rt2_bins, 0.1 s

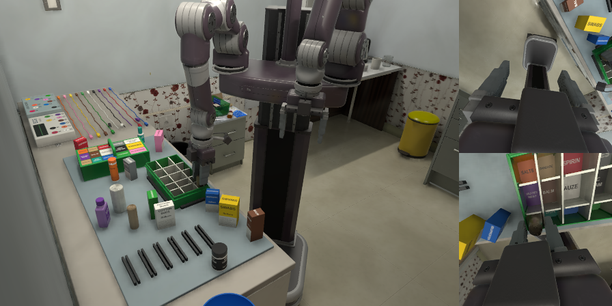R 332 -207 87, 6 -5 -100, -64 -77 0, 36. L 336 100 299, 0 0 -100, 0 -100 0, 94. Base. Camera 1185 134 718, -83 -24 -50, -28 96 2

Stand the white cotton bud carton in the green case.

0 130 128 137 128 128 126 158 128 128 128 128 128 128 0 128 128 128
